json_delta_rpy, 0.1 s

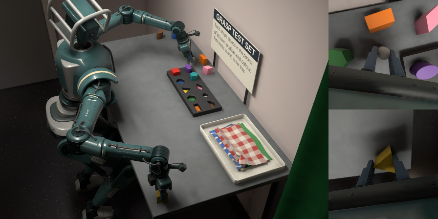R 170 -666 38, 0 1 -100, 7 -100 -1, 41. L 645 153 40, 36 -17 -92, -41 -91 1, 25. Base. Camera -117 -1516 1247, 25 71 -66, 94 -33 0

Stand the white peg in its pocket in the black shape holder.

{"right": {"grip": 0.28}, "left": {"position": {"x": 0.0, "y": 0.0, "z": 3.0}, "grip": 0.00}}
